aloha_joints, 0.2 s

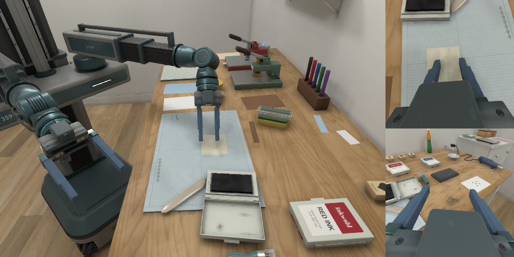R joints -1 31 64 0 -15 0, 775 -157 156, 96 2 -27, 2 -100 1, 80. L joints 12 86 113 35 -71 -65, 737 188 34, 42 -46 -78, -73 -68 0, 37. Torso joints 481. Camera 1123 -237 467, -60 56 -57, 71 70 -6
[0.215, 0.086, 0.113, 0.605, -1.248, -1.136, 0.46, -0.019, 0.031, 0.064, -0.004, -0.270, -0.001, 1.00, 0.481]

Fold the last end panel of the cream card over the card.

[0.228, 0.083, 0.110, 0.658, -1.232, -1.165, 0.87, -0.019, 0.031, 0.064, -0.005, -0.270, -0.001, 1.00, 0.481]
